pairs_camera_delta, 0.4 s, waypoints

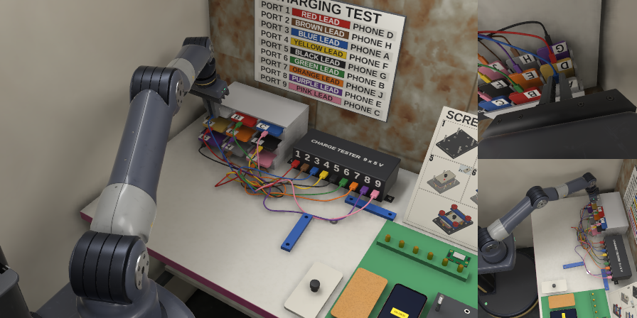R -73 -135 1571, 15 64 75, -83 -34 45, 11. Base. Camera 980, -2 -78 -62

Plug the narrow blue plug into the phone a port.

position x=+0 y=+0 z=+0 rotation rx=+0.2 ry=+0.4 rz=-0.4 grip=+15 | base forward=+0 left=+0 turn_left=+0.0
